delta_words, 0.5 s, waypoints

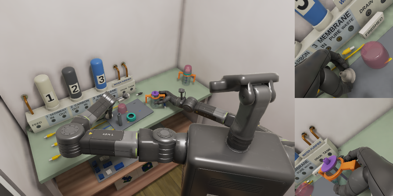R 41 786 912, -95 30 -1, -1 0 100, 50, tips 15 12 124, 21 77 125, 4 77 125, -12 76 121, -28 73 109. L -242 816 812, 0 100 0, 49 0 -87, 36, tips 15 -21 124, 24 -73 126, 7 -73 125, -10 -40 66, -21 -39 60. Base. Camera 1703, -1 65 76, 100 1 0

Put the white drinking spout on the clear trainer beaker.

R right 0 tipaway 0 close 15t501525496i499489498m500492498r500496499l500500500 L up 3 close 27t501485498i499510499m499509499r500500497l500500497 B500500500
